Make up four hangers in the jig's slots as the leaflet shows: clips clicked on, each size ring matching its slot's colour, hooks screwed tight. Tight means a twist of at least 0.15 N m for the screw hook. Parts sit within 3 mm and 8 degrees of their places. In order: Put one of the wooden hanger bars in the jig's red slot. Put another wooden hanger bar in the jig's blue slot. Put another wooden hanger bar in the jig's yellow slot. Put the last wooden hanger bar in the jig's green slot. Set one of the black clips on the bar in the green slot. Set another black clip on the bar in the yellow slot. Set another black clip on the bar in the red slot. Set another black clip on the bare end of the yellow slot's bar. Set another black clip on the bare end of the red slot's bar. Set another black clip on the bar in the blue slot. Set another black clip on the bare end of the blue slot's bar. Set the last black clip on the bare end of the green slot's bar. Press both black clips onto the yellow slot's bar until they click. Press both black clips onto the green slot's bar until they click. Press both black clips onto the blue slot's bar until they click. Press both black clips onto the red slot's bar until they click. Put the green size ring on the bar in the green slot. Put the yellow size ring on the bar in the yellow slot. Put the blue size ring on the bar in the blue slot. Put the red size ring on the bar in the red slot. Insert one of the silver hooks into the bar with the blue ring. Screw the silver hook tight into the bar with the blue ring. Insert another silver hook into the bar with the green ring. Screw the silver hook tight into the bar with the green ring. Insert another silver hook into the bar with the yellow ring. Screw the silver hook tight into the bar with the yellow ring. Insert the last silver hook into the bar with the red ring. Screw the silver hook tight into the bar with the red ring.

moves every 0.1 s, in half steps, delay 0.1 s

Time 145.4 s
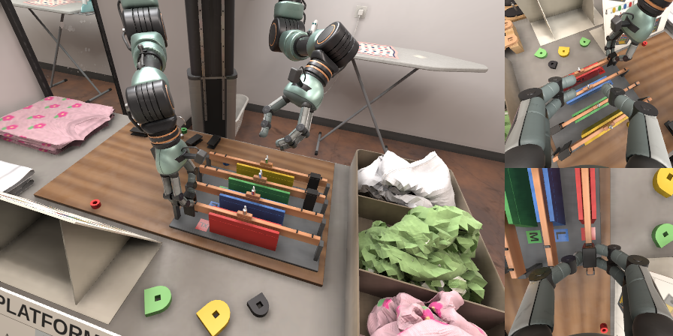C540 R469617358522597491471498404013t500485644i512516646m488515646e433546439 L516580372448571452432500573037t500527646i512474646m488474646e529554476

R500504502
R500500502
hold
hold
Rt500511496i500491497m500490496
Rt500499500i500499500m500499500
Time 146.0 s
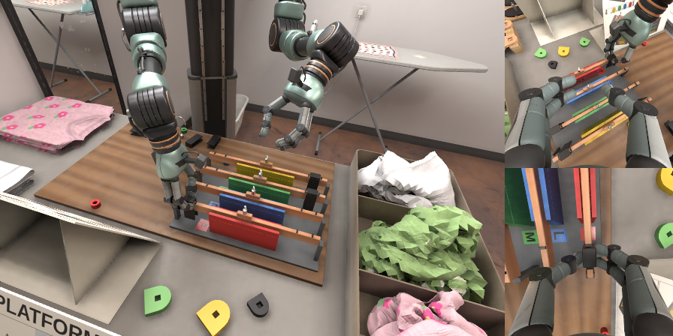C540 R469619358522597491470498405013t500485644i512516646m488515646e433546439 L516580372448571452432500573037t500527646i512474646m488474646e529554476

Rt500499500i500501500m500502500
Rt500498500i500503500m500503500
Rt500497500i500504500m500504500
hold
hold
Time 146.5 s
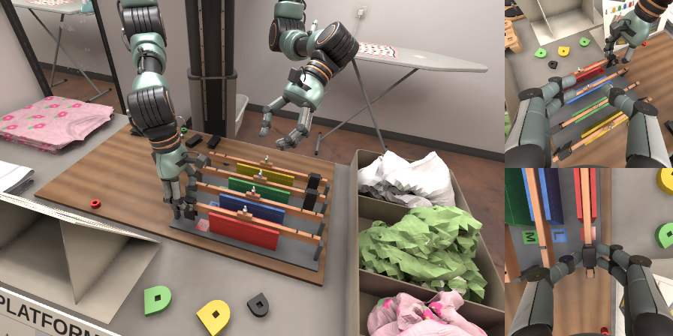C540 R469619358522597491470498405022t500480645i512520647m488520646e433546439 L516580372448571452432500573037t500527646i512474646m488474646e529554476

Rt500498500
R500496502t500498500i500501500m500501500
R500490502t500498500
R500482502i500501500m500501500
R498474504
R498466504
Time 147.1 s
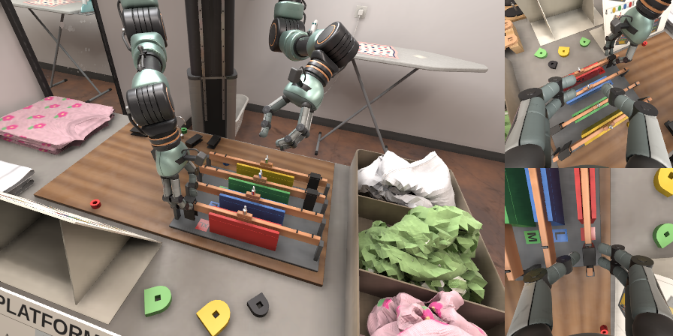C540 R469617358522597491470498405026t500478645i512521647m488521646e433546439 L516580372448571452432500573037t500527646i512474646m488474646e529554476

R500460502
R500462502
R498472502
R498484502
R500492502
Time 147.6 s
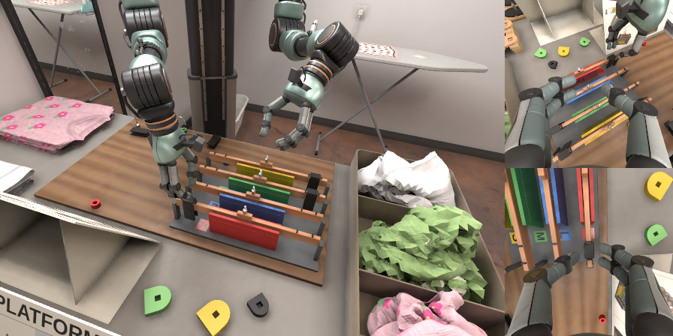C540 R469608358522597491470498405026t500478645i512521647m488521646e433547440 L516580372448571452432500573037t500527646i512474646m488474646e529554476

hold
hold
hold
B498500495
B495501487
B491502478
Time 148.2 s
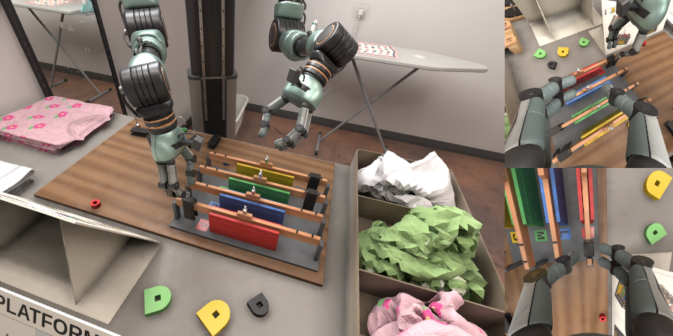C540 R466608359522597490469498405026t500478645i512521647m488521646e432547442 L514580371447571453433500574037t500527646i512474646m488474646e529554476

B488503468
B484503459
B481504452
B478505444
B477505439
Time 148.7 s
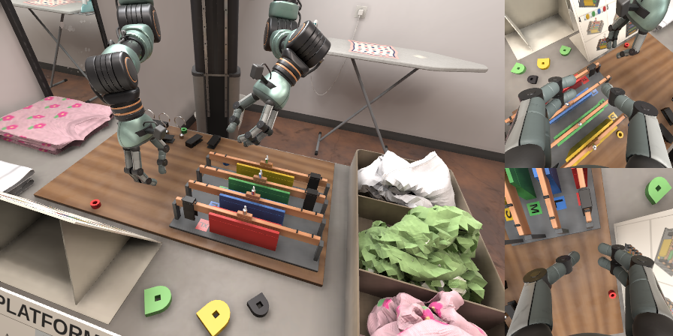C540 R446608369521597487456498410026t500478645i512521647m488521646e424547454 L494580375441571461444500583037t500527646i512474646m488474646e524554476

B474506431
B473507428
B471507424
B470507422
B470508421
